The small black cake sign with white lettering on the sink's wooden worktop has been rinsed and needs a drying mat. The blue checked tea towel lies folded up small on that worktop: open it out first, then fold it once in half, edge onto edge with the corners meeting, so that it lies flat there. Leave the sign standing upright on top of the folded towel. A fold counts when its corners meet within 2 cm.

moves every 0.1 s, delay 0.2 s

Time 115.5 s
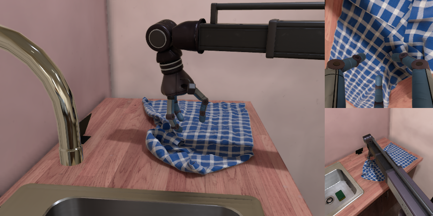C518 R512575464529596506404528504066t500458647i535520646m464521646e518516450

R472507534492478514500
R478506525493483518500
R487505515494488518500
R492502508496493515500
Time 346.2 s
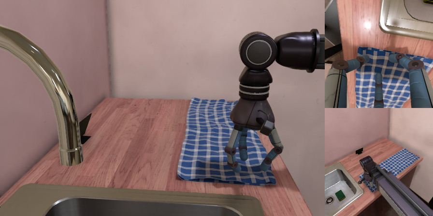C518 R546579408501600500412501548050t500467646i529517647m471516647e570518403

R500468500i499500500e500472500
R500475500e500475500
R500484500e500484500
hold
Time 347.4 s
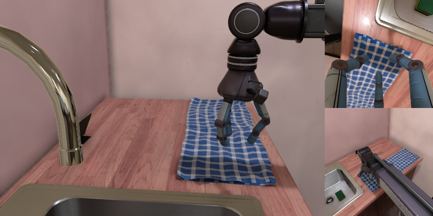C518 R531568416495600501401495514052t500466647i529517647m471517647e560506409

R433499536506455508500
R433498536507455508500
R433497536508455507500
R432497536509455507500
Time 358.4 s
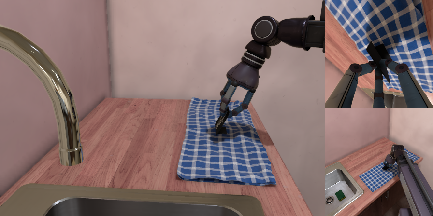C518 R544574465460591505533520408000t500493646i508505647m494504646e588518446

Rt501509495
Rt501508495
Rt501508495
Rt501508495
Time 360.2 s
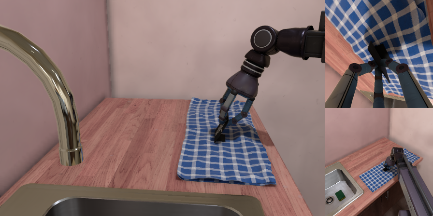C518 R544577465460591505533520408003t500492646i510506648m492504646e588521446

Rt500491500i507504499m493505500
Rt500486501i511506500m488507501
Rt500483501i514508500m485509501
Rt500486501i512507500m487508501
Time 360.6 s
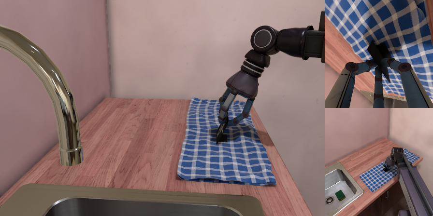C518 R544577465460591505533520408017t500483646i515509647m486507646e588521446

Ri508504500
Rt500496500
hold
hold
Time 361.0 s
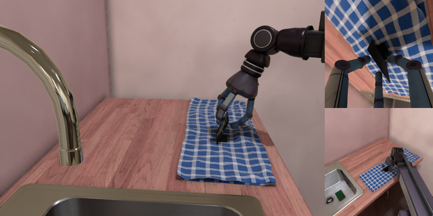C518 R544577465460591505533520408045t500469647i527515647m473515647e588521446

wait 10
R500498500
R500492500e501493499
R500483500e501484499
R500474500e502477499
R500467500e504472499
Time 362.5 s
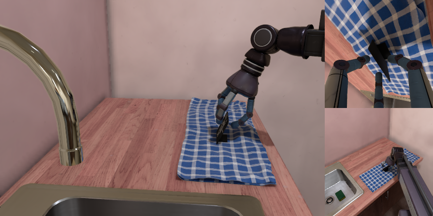C518 R544575465460591505533520408046t500469647i527516647m473515647e588519446

R500464500e505472498
R500465499e504472499
R500469499e500472499
R500477500e497476500
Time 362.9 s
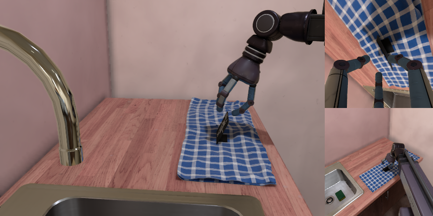C518 R544565465458591505533521408046t500469647i527516647m473515647e589509446

R500487500
hold
hold
hold
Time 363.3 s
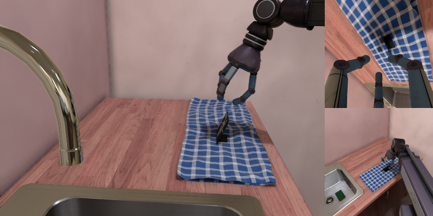C518 R544559465460591505533520408046t500469647i527516647m473515647e588503446

R507502511498505499500t500495500i504502500m496503500
R515503523495512497500t500490500i509505500m491505500
R526505538491520495500t500485500i513508500m487508500
R533506549489526493500t500483500i515509500m484509500
R538506555489530492500t500482500i516510500m483509500
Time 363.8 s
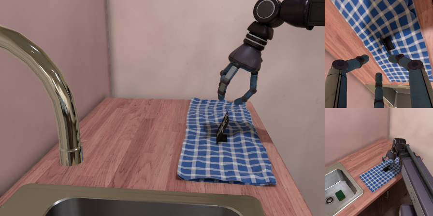C518 R548560472463593505523514404063t500460647i534520647m466520647e590503452

R539506558489532491500t500482500i517510500m483510500
R540505558490532491500t500482500i517510500m484510500
R540505559490532491500t500486500i513507499m488507499
R540504558491533490500t500492500i507504499
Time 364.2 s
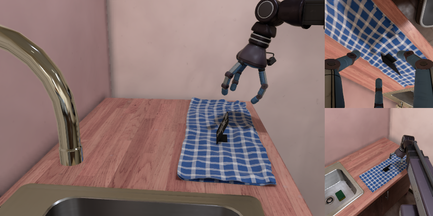C518 R560562488472596504493502400103t500440647i551530647m449530647e594503469

R540504558492533490500
R539504558494533490500
R539503558495533490500
R539503558496533490500
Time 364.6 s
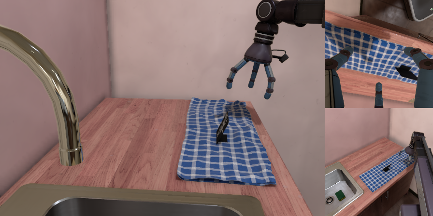C518 R574564508483599502455494411124t500430647i560535647m440535647e599503488

R539501557497533490500
R534501550498529492500
R527500540499523493500
R517500524499514496500
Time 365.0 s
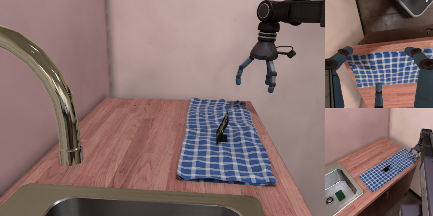C518 R588565527495600501424497435124t500429647i561535646m439535646e603503506

hold
hold
hold
hold
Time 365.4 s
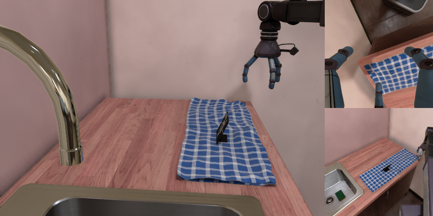C518 R594565535499600500414499449124t500429647i561535646m439535646e605503513

hold
hold
hold
hold
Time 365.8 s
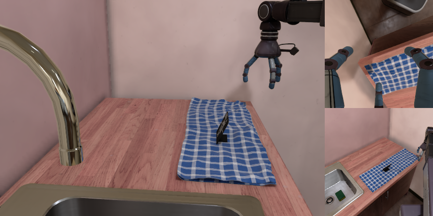C518 R594565535500600500414500448124t500429647i561535646m439535646e605503512

hold
hold
hold
hold
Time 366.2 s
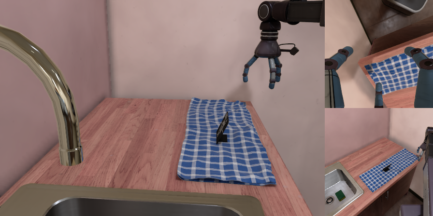C518 R594565535500600500414500448124t500429647i561535646m439535646e605503512

done
